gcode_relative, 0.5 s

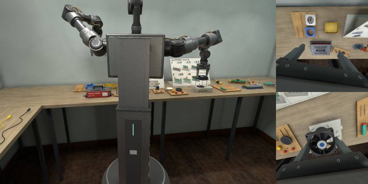R 520 -581 943, 0 0 -100, 23 -97 0, 80. L 457 378 1139, 0 0 -100, 0 -100 0, 110. Base. Camera -1123 -98 1356, 94 7 -34, 8 -100 0

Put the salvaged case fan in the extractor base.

T1 G91 G1 X-0.6 Y-0.3 Z-11.7 A0.0 B0.0 C0.0 S67.2
